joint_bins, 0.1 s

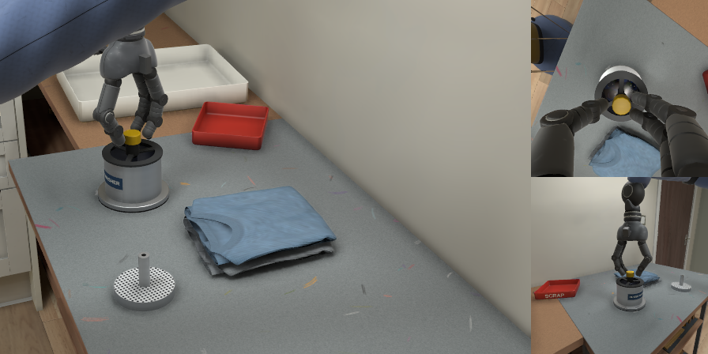R joints 125 33 -114 119 -73 24 168, 651 -130 136, 0 0 -100, 100 8 0, 36, tips 0 -30 177, 15 29 178, -15 28 178. Torso joints 514. Camera -199 -1181 776, 67 57 -48, 67 -74 5

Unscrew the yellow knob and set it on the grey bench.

128 128 128 128 128 128 128 61 128 128 128 128 128 128 128 128 128 128
